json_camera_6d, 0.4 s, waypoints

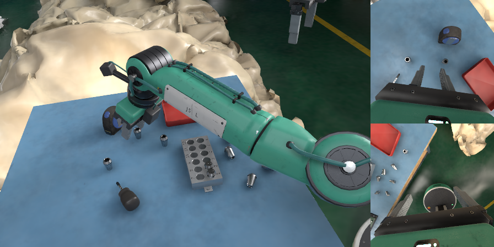R 302 -244 790, 8 78 62, 57 -55 61, 110. L -128 12 743, -29 57 77, 58 -54 62, 40. Camera 545, -7 -78 -62
{"right": {"position": [0.302, -0.244, 0.790], "rotation": [-0.816, -0.312, 0.488, 0.574, -0.547, 0.610], "gripper": 0.110}, "left": {"position": [-0.128, 0.012, 0.743], "rotation": [-0.763, -0.624, 0.171, 0.577, -0.537, 0.615], "gripper": 0.040}}

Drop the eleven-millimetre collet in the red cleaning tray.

{"right": {"position": [0.302, -0.244, 0.790], "rotation": [-0.816, -0.312, 0.487, 0.574, -0.546, 0.611], "gripper": 0.110}, "left": {"position": [-0.131, -0.027, 0.785], "rotation": [-0.741, -0.660, 0.122, 0.578, -0.535, 0.617], "gripper": 0.040}}
